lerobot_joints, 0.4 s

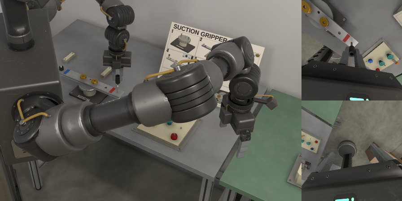R joints 126 25 -126 89 -72 32 148, 574 -268 418, 0 0 -100, 0 -100 0, 110. L joints 88 60 -112 123 -70 -14 -137, 384 380 158, 0 0 -100, 95 -31 0, 18. Torso joints 940. Base. Camera 104 -1017 1311, 22 71 -67, 96 -26 3
{"right_j1.pos": 125.8, "right_j2.pos": 25.3, "right_j3.pos": -126.3, "right_j4.pos": 88.7, "right_j5.pos": -71.6, "right_j6.pos": 32.4, "right_j7.pos": 148.4, "right_grip.pos": 100, "left_j1.pos": 87.7, "left_j2.pos": 60.0, "left_j3.pos": -111.9, "left_j4.pos": 123.0, "left_j5.pos": -70.4, "left_j6.pos": -13.7, "left_j7.pos": -136.9, "left_grip.pos": 16, "t1.pos": 940.5, "forward.pos": 0.0, "left.pos": 0.0, "turn_left.pos": 0.0}

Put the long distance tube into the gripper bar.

{"right_j1.pos": 125.8, "right_j2.pos": 25.2, "right_j3.pos": -126.3, "right_j4.pos": 88.7, "right_j5.pos": -71.6, "right_j6.pos": 32.4, "right_j7.pos": 148.4, "right_grip.pos": 100, "left_j1.pos": 85.7, "left_j2.pos": 59.5, "left_j3.pos": -112.1, "left_j4.pos": 121.5, "left_j5.pos": -68.9, "left_j6.pos": -14.9, "left_j7.pos": -138.2, "left_grip.pos": 0, "t1.pos": 940.5, "forward.pos": 0.1, "left.pos": 0.0, "turn_left.pos": 0.0}
